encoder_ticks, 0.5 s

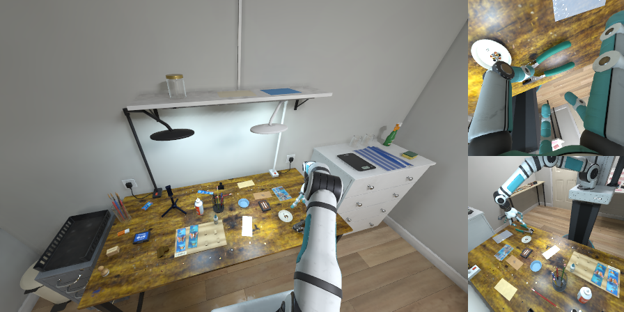R joints 34 63 58 -15 71 136, 570 -412 153, -29 -9 -95, -91 -27 31, 73, tips 0 -44 147, 113 -37 129, 26 36 146, -26 36 147, -111 -36 131. Torso joints 727. Base. Camera 31 168 943, 82 -15 -56, -18 -98 0
2432,2769,2702,1883,2858,3593,73,0,-44,147,113,-37,129,26,36,146,-26,36,147,-111,-36,131,727,0,0,2048

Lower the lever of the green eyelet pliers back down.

done
